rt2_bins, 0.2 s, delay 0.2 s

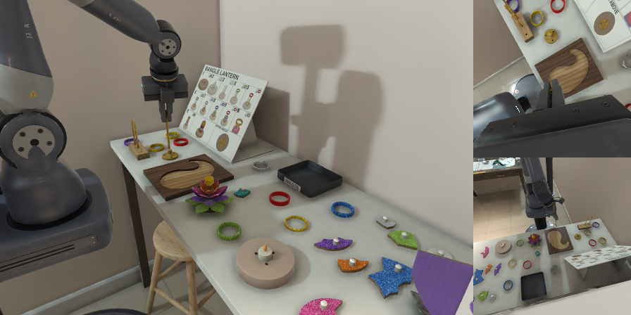R 375 131 1011, 5 34 -94, 99 -17 -1, 5. Base. Camera 127 -690 1286, 45 78 -44, 86 -50 0

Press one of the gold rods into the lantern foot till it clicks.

0 134 91 131 128 129 134 254 128 128 128
